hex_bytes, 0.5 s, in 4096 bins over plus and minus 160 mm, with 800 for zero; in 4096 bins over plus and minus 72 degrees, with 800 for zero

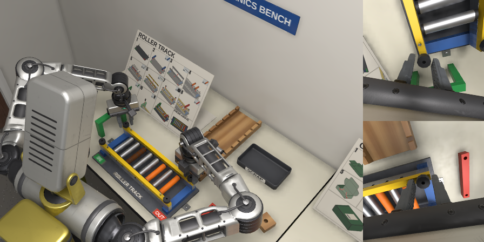R 34 1112 722, 0 100 0, 68 0 -73, 32. L -215 1112 968, 0 100 0, -95 0 -31, 32. Base. Camera 1208, 0 75 66, 100 0 0

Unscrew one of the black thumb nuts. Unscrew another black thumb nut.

7FB8067FA7FB7FDE72B557FF8037F97F6801E76B56800800800
